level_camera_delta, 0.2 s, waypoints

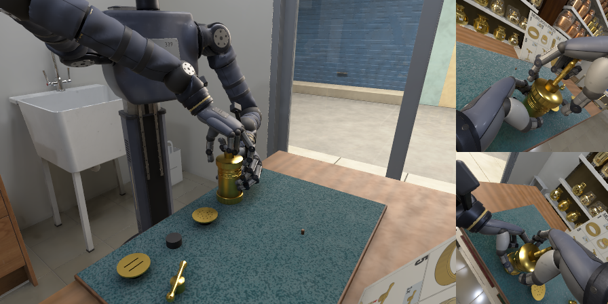R -2 292 657, 0 100 -1, 97 -1 -22, 72, tips 15 3 125, 24 91 125, 6 90 125, -10 40 65, -22 40 59. L 3 350 658, -61 41 -68, -74 0 67, 51, tips 16 -14 124, 24 -80 126, 6 -80 126, -11 -43 56, -22 -42 51. Camera 1214, 0 39 92, 100 1 0

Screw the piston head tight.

R501500499501475500501t500500500i500500500m500499500r500500501l500499501 L501500500500500500485t502472494i499515498m499512498r500500500l500500500
